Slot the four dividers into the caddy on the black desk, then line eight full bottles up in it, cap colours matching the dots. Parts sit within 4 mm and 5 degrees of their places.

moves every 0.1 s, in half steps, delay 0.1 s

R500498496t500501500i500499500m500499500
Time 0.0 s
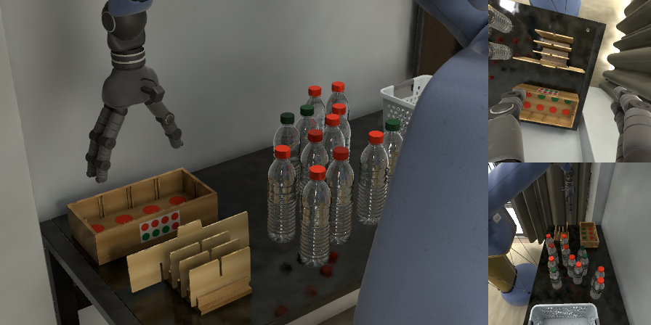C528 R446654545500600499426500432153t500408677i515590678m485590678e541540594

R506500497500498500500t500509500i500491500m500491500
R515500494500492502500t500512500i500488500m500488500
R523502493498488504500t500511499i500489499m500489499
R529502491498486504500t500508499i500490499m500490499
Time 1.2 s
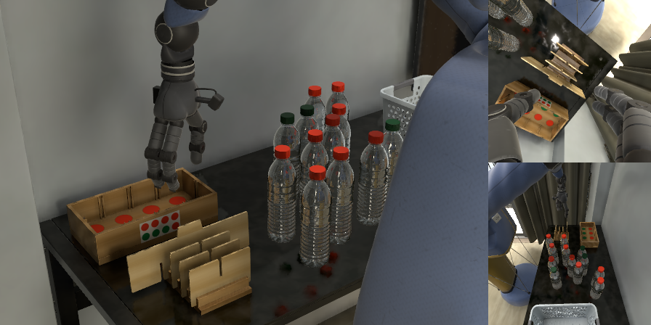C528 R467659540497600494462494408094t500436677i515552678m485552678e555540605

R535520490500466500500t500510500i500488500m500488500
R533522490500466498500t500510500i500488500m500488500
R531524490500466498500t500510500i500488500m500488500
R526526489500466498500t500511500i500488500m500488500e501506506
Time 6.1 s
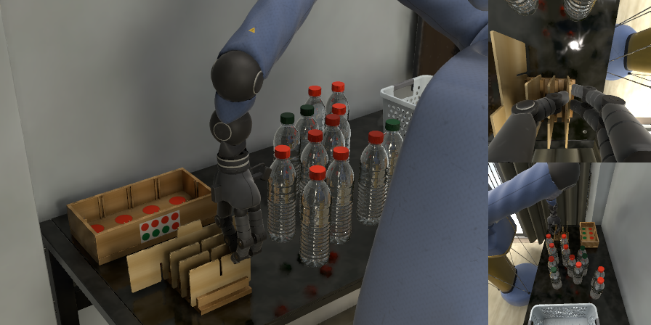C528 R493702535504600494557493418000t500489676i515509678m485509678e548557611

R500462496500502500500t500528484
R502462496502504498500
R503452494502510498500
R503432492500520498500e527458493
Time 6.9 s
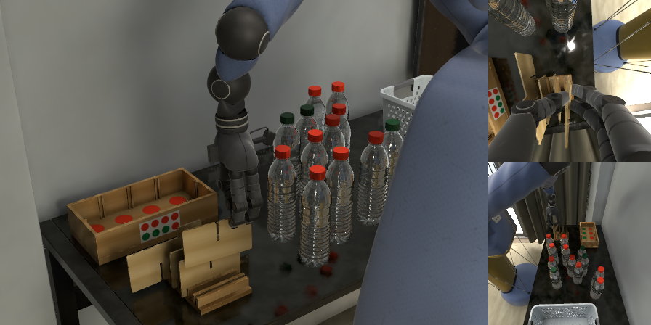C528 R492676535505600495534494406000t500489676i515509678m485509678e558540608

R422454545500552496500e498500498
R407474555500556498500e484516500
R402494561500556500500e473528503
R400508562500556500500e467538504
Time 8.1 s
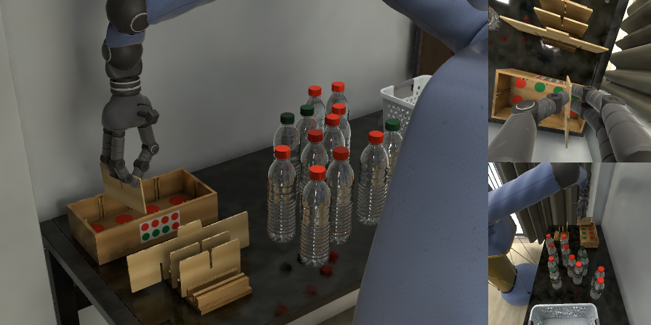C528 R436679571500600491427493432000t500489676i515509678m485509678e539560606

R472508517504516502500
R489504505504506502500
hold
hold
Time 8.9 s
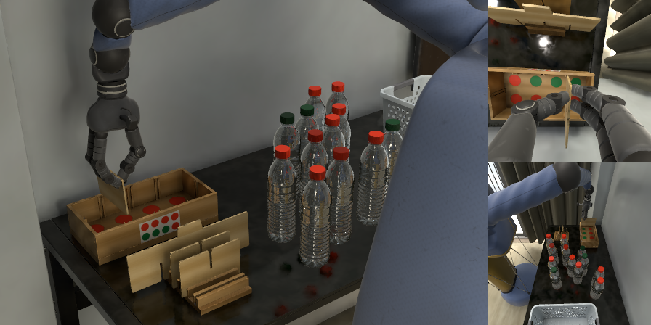C528 R429682576497600492418493444000t500489676i515509678m485509678e536565605

R500512498
R498506500
R496504500
R498506498502500500500
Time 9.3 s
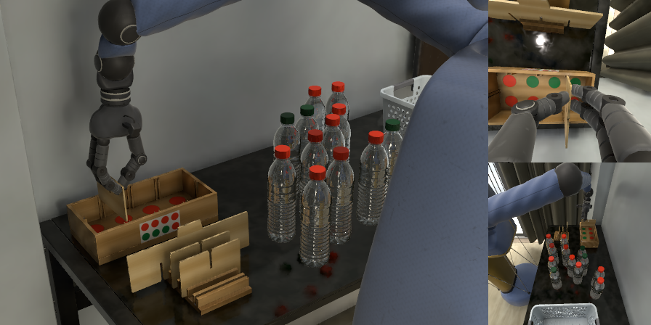C528 R429686576494599491418490444000t500489676i515509678m485509678e537568608

R502512496504500502500
R503520494505500505500
R503526492505500505500
R503536492506500503500
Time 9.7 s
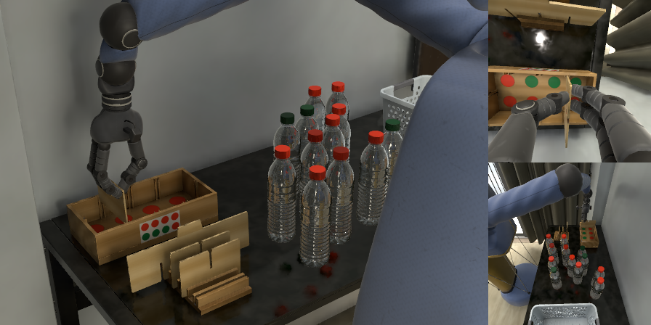C528 R429689576493600493418490444000t500489676i515509678m485509678e537569608

R500544496e488526501
R500542498e488528501
R500532498t500521489i500483492m500483492e492522501
R500520498t500507497i500494498m500494498
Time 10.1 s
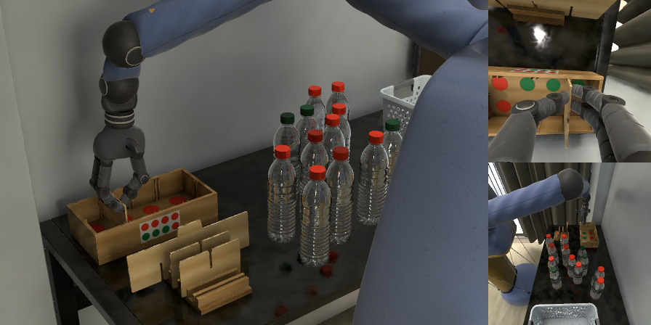C528 R429698575492600496418491443000t500489676i515509678m485509678e535573609

R500510498t500499500i500501500m500501500
R500504498t500498500i500502500m500502500
Rt500497500i500503500m500503500
Rt500496500i500504500m500504500
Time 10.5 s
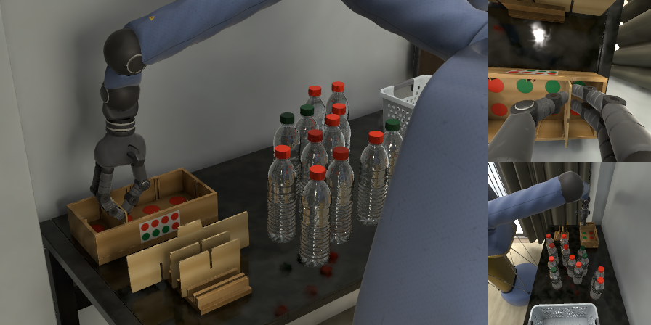C528 R429701575492600496418491443002t500487676i515511678m485511678e535575609

Rt500494500i500506500m500506500
R500498496t500496500
hold
R500496498
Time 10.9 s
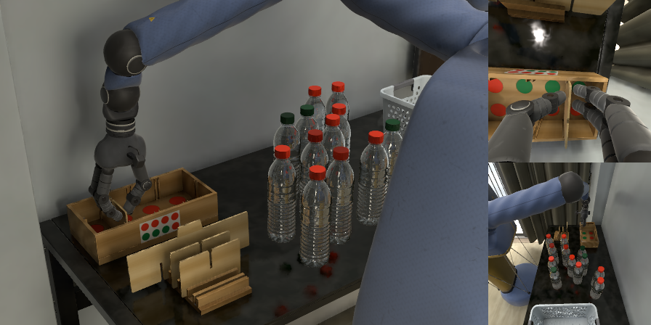C528 R429701575492600496418491443012t500482676i515516678m485516678e535575609

R500482498
R502468496
R507456493500494498500
R516450488500486496500
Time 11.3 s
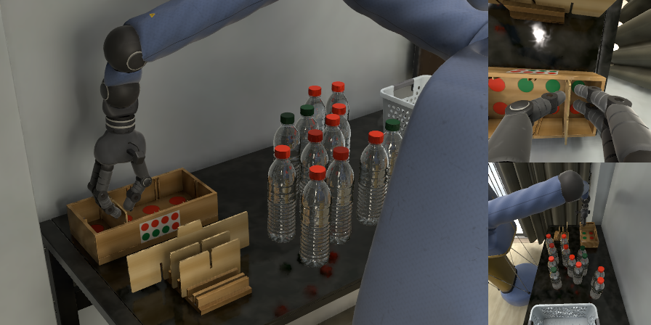C528 R429697575491600496418491443014t500481676i515518678m485518678e536572609

R529440479500474496500
R544436473500464496500e523442493
R561448465500452496500
R572468456500446498500
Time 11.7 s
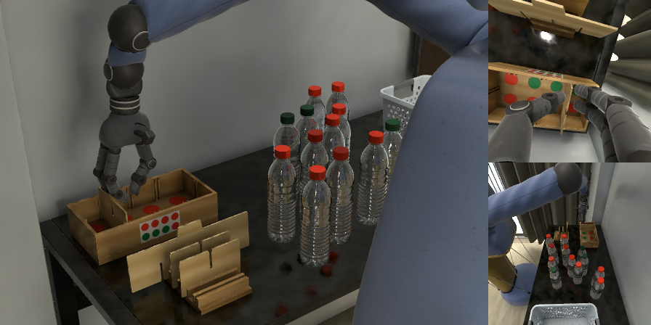C528 R435686572494600495429492430014t500481676i515518678m485518678e540563608

R576488453500442498500
R578498453500440498500e528470505
R579502451500440498500e528472505
R579502451500442498500e526476505
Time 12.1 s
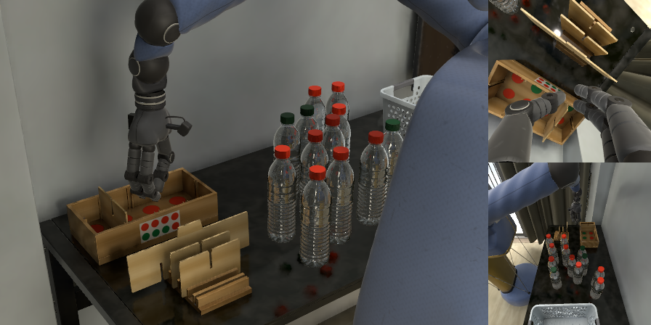C528 R451682563497600494464493407014t500481676i515518678m485518678e547555610

R579504451498442498500e524478503
R579504451498440498500
R578510453500440498500
R578518453500442498500
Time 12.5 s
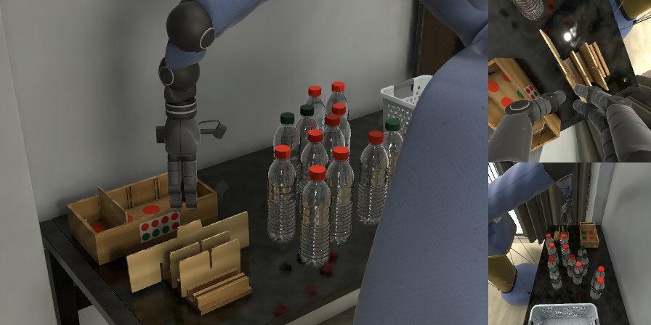C528 R468683553500600493507493400014t500481676i515518678m485518678e553548610

R572526456498444498500e504494500
R563526461498450498500e500496498
R546520471500462498500
R529512479500476498500
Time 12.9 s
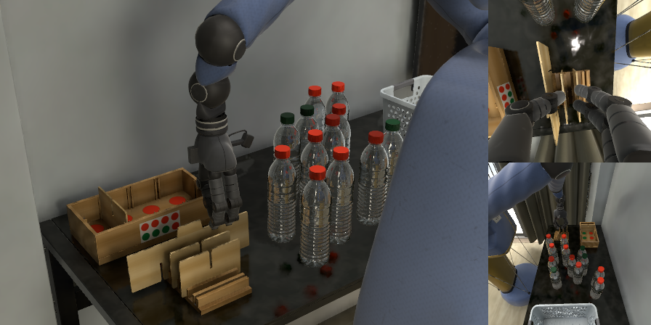C528 R484688544503600494547493412014t500481676i515518678m485518678e555546610

R515502490500488498500
R505500495
hold
hold
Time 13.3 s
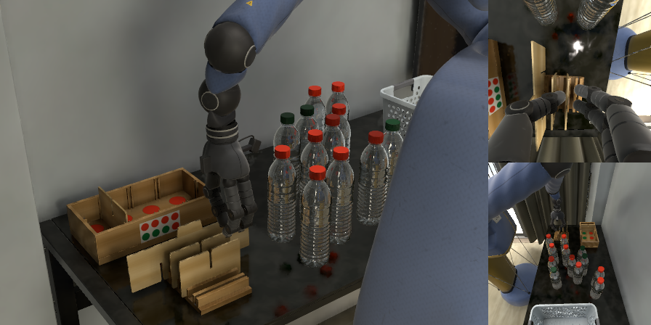C528 R488690542504600495557493418014t500481676i515518678m485518678e554546609

R500512498
R500530498
R500540500
R498540498500500502500t500503500i500496500m500496500e485528506
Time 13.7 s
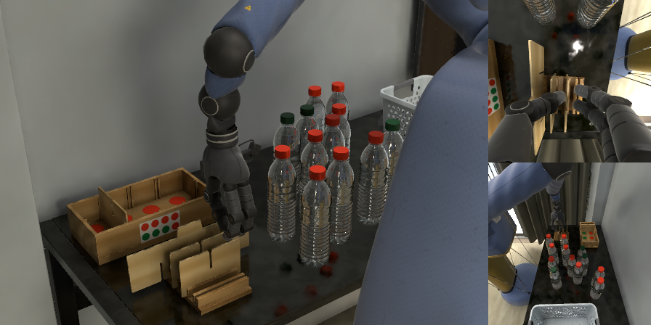C528 R488693542505600494556493418014t500481676i515518678m485518678e552548609

R500532496t500504500i500495500m500495500
R500524498i500495500m500495500
R500512498t500504501i500495500m500495500
Rt500504501i500495500m500495500
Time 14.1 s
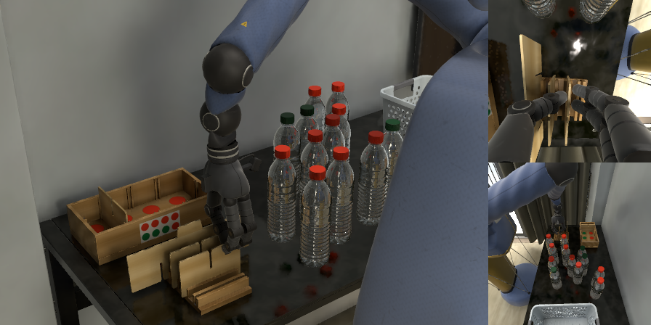C528 R488701542504600494556493418006t500485676i515513678m485513678e549554610

Rt500504500i500495500m500495500
Rt500505497i500496498m500496498
Rt500516492i500488494m500488494
R500482498t500526486i500481490m500480490
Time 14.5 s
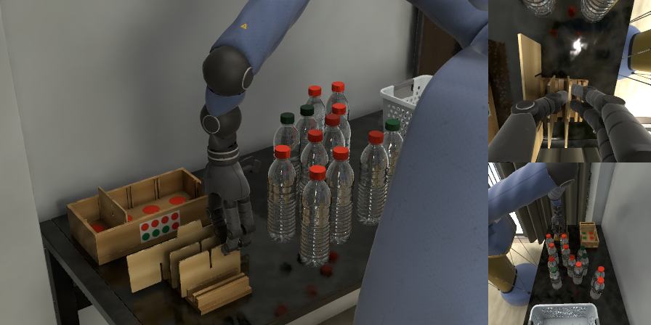C528 R488701542504600494557493418001t500487677i515510679m485510679e549553610

R500466496t500529484i500479489m500478489
R501460494500502498500i500479489m500478489
R503460494500506498500i500478489
R503444494502514498500e519466492
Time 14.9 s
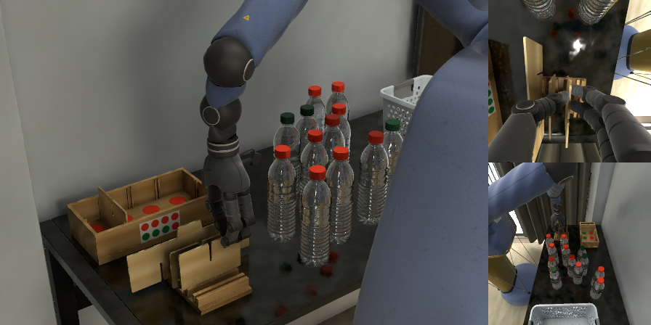C528 R488696542504600494556493418000t500489676i515509677m485509678e551550610

R505428493502524496500e527456491
R499414496502536496500e533456492
R489410505500544496500e537462496
R473420525500548496500e530472500
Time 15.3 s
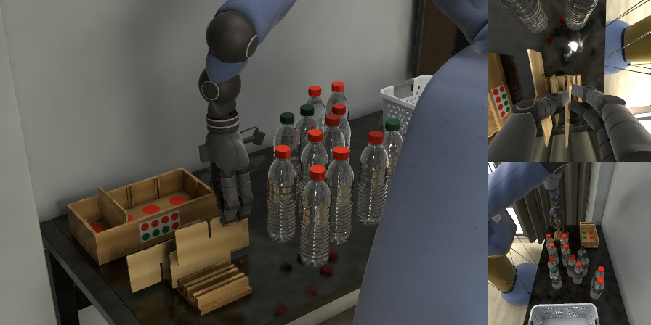C528 R488682541505600495541493409000t500489676i515509677m485509678e557541608

R457440541500552496500e518490504
R443462553500554496500e505508509
R434480560500554498500e497518512
R431496566500556500500e490528513
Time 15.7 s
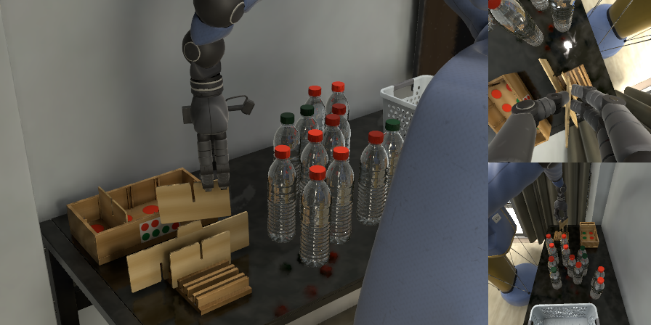C528 R480669549505600493504493400000t500489676i515509677m485509678e562538609

R431506566500556500500e486534514
R433518566502554500500
R431526568502554502500
R431532568502556502500
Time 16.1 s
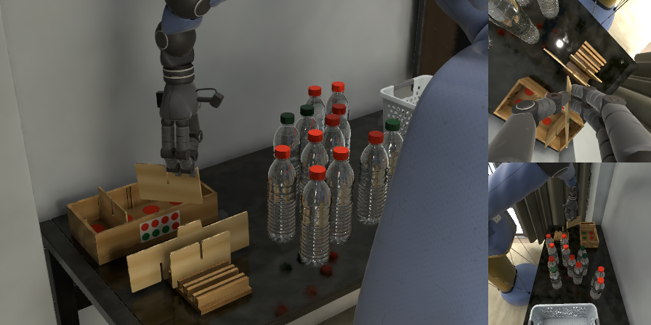C528 R465670564503600491463493407000t500489676i515509677m485509678e559545611

R433534568502554502500e469550510
R436536563502550500500e467546504
R443532555504546502500
R459526541504534502500
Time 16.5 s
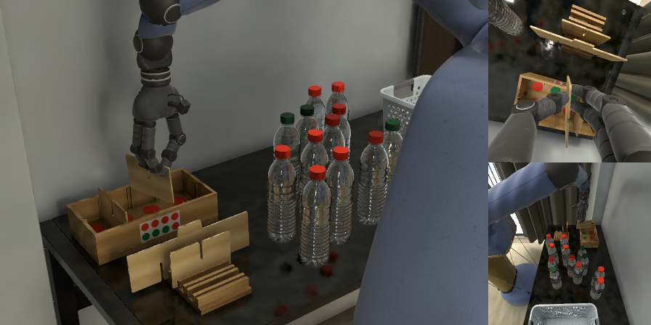C528 R450678579500600490430493429000t500489676i515509677m485509678e552555614

R473516527502522502500
R485506510502512502500
hold
hold
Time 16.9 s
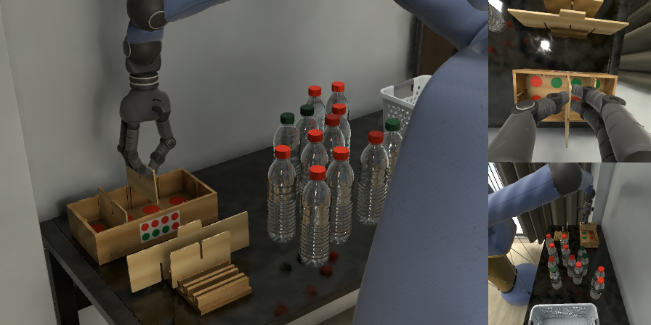C528 R444682586498600491417493444000t500489676i515509677m485509678e549561614

hold
R502506498504500502500
R502514498505500505500
R502516496
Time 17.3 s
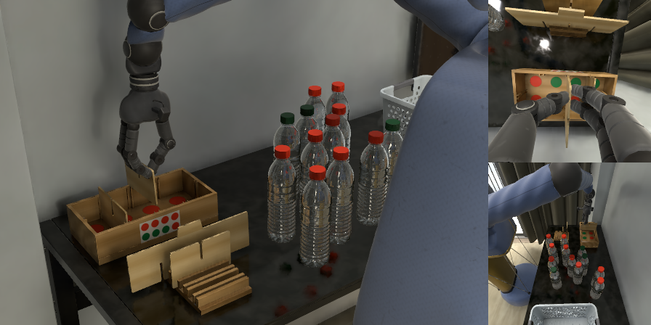C528 R444682586497600493418493444000t500489676i515509677m485509678e550561615

R500512498
R500506500
R498504500
R498506498502500502500
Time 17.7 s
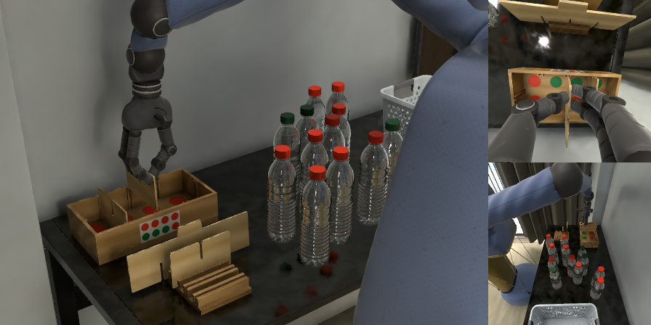C528 R444686586495600494418493444000t500489676i515509677m485509678e550563616

R501510494504500502500
R503518492505500505500
R505528493505500505500e496514503
R503538494e492518503
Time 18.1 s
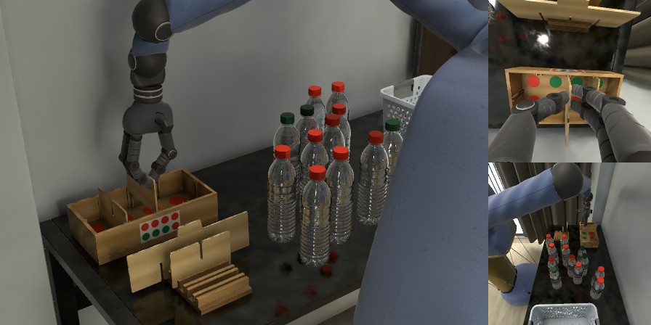C528 R444688586493600496418492444000t500489676i515509677m485509678e550564616

R500542496
R500540496502500500500
R500532498t500521489i500484493m500482492
R500522496t500507497i500494498m500494498
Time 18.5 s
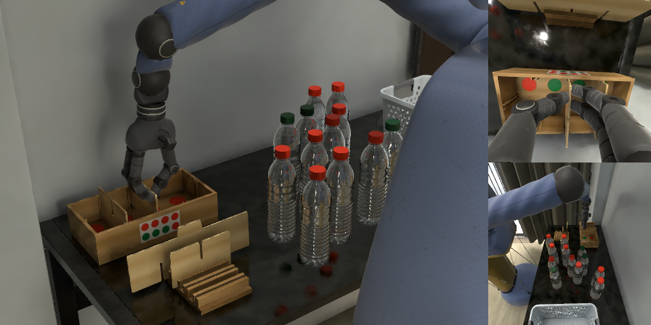C528 R444697586493600497418492444000t500489676i515509677m485509678e548568617

R500512496t500499500i500501500m500501500
R500504498t500498500i500502500m500502500
Rt500497500i500503500m500503500
Rt500496500i500504500m500504500
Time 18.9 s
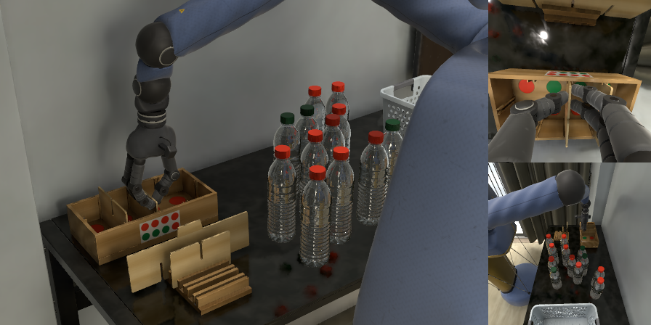C528 R444701585492600498418492443002t500487676i515511678m485511678e547571617

Rt500494500i500506500m500506500
Rt500496500
R500494498m500503500
R500482498
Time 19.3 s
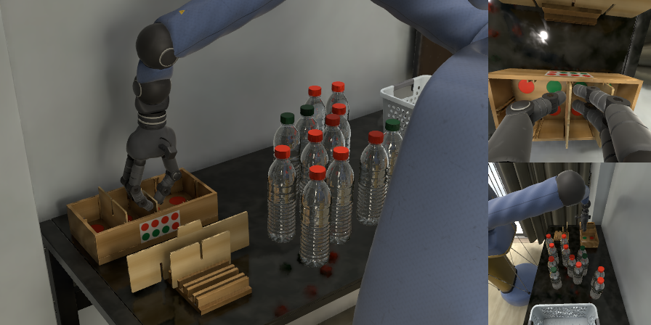C528 R444701586492600498418492443012t500482676i515516678m485516678e547571617

R500470496500498500500
R505468491500492500500
R512474483498482498500
R521472474499470496500e505472491
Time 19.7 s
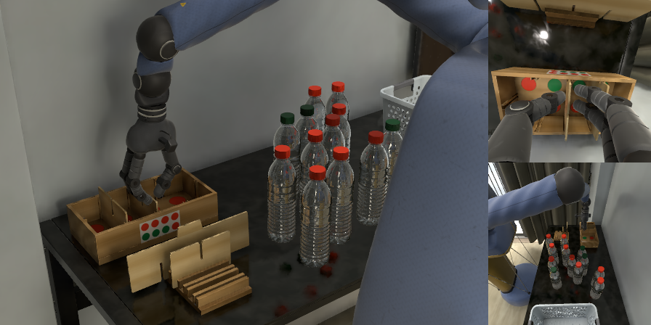C528 R445697585492600498419492441014t500481676i515518678m485517678e549568617

R528464467499458496500e511460489
R539460460498448498500e515456490
R548460457500444498500
R550464454500444498500
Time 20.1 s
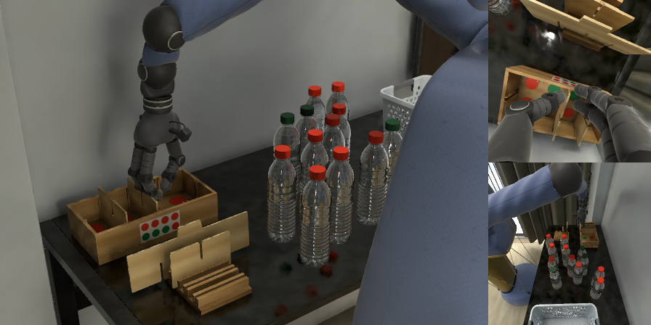C528 R451690579495600495440493420014t500481676i515518678m485517678e552559615

R550468452498444498500
R552476452498442498500
R554486452500442498500e515466490
R554496450500444498500e510470487
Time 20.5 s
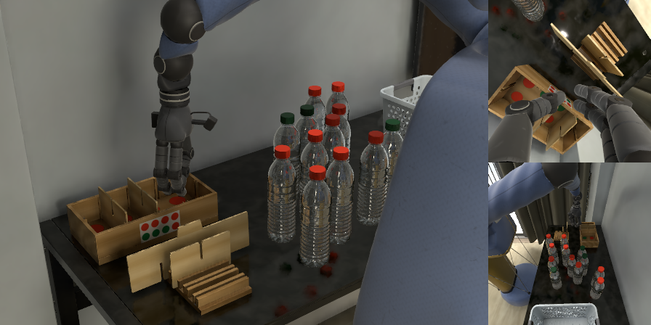C528 R462684569498600493478493403014t500481676i515518678m485517678e557551614

R553502448500444498500e505478491
R550510450500444498500e501486492
R548518452498444498500e495490491
R544522453498448498500
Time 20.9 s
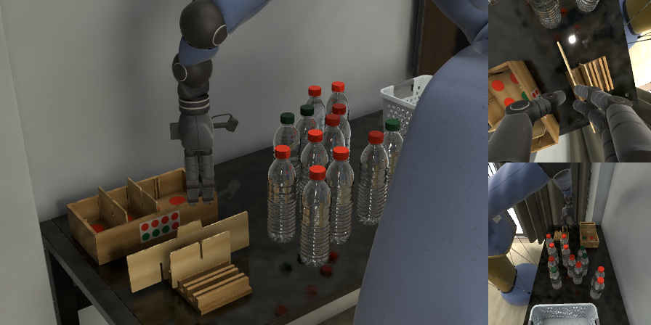C528 R475685558502600494525494403014t500481676i515518678m485517678e558544610

R535520458500454500500
R524518465500464500500
R515512476500476500500
R506504487500488500500
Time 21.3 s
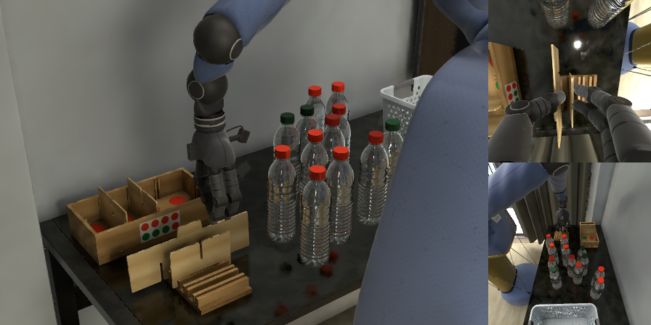C528 R482689551503600494552493415014t500481676i515518678m485517678e556543609

R503500494
hold
hold
R500514498
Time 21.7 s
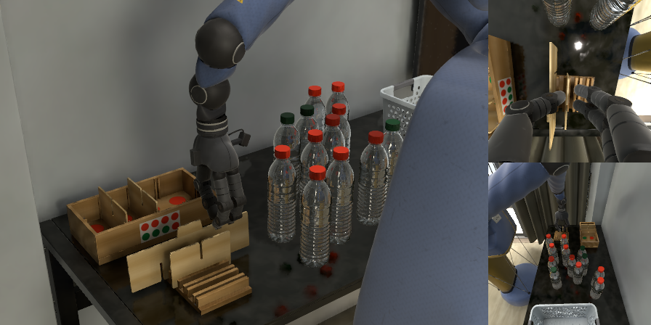C528 R483690549504600494557493418014t500481676i515518678m485517678e555544608

R500530500e485522504
R500540500e481526504
R500540498t500503500i500496500m500496500
R500534496500500500500t500504500m500495500
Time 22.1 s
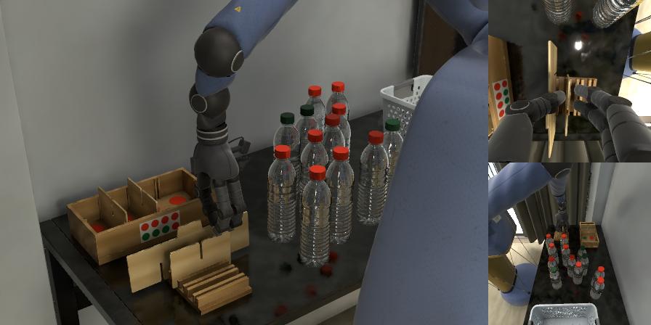C528 R483696550504600494557493418014t500481676i515518678m485517678e552547609

R498524498t500504500i500496500m500495500
R500512498t500504500i500495500m500495500
R500502496t500504500m500495500
R500498496t500504500i500495500m500495500
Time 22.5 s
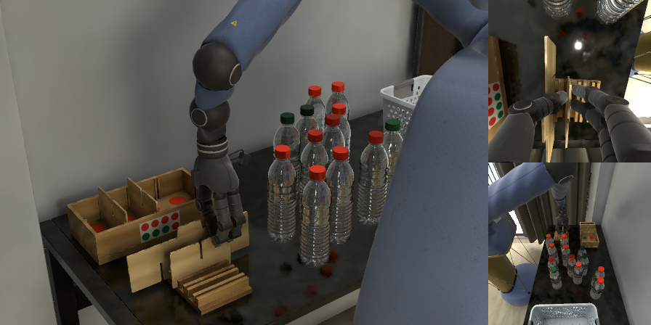C528 R483702550504600494557493418005t500486676i515513678m485512678e550551610

Rt500499500i500495500m500499500
R498496498t500506497i500495498m500494497
R498482498t500517491i500488494m500486493
R500464498t500528485i500481490m500479489
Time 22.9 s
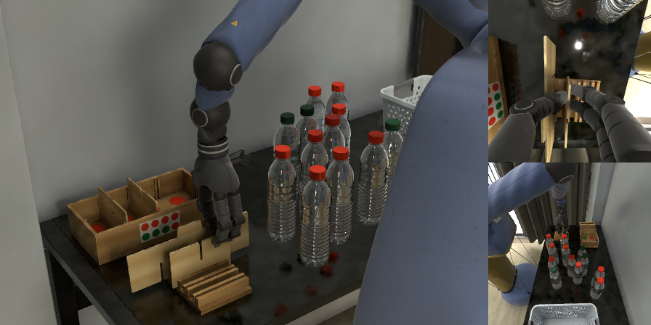C528 R483701549504600494557493418001t500486677i515509678m485510678e550551610

R501456494500504498500t500529484i500480490m500478489
R501454488500510498500i500480490e509474489
R498438480502524498500t500527485e514466486
R497418475502538496500e520462486
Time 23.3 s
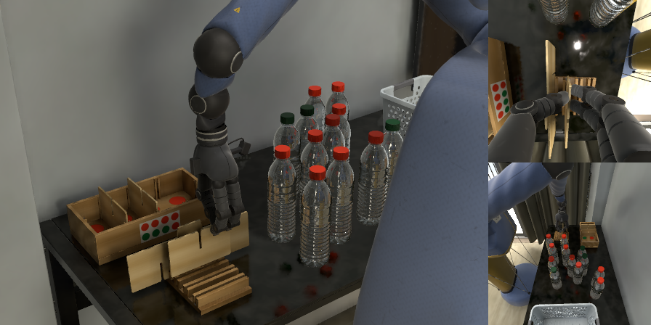C528 R483693549504600494554493416000t500489675i515509677m485509678e553546608

R490406481500548496500e526462489
R482404498500554496500e527466493
R471422525500558496500e526480503
R462444548500558496500e521498513
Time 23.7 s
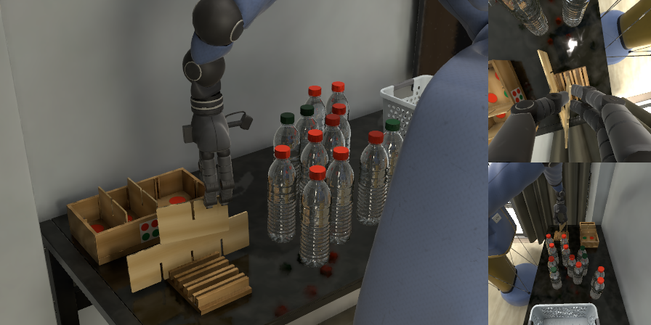C528 R480672546504600494518493402000t500489675i515509677m485509678e560536606

R459472570498558498500e517516522
R459492586500560498500e516528530
R461512592500560500500e510540533
R462524594500558500500e506546535
